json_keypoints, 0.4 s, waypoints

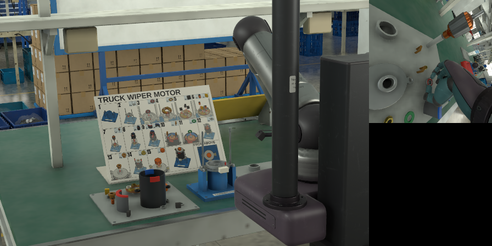R 541 -280 13, -16 -19 -97, 78 -63 -1, 11, tips 18 28 107, 18 64 108, 6 43 68, -10 40 60, -21 40 54. Base. Camera -1074 771 662, 90 -36 -24, -38 -93 -3
{"arm": {"points": [559.5, -257.3, 129.3, 528.7, -270.0, 13.0, 552.4, -289.2, 12.8], "thumb": [17.6, 28.3, 106.6], "index": [17.6, 64.2, 107.8], "middle": [6.4, 43.4, 67.6], "ring": [-9.6, 40.5, 60.2], "little": [-21.1, 39.9, 54.3]}, "base": [0.0, 0.0, 0.000]}

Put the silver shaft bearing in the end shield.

{"arm": {"points": [559.4, -257.3, 148.2, 529.3, -270.6, 32.0, 551.4, -288.4, 31.8], "thumb": [17.5, 29.3, 105.6], "index": [17.8, 60.8, 106.4], "middle": [6.4, 44.3, 67.0], "ring": [-9.8, 40.5, 60.0], "little": [-20.8, 39.7, 54.3]}, "base": [0.1, -0.2, 0.000]}
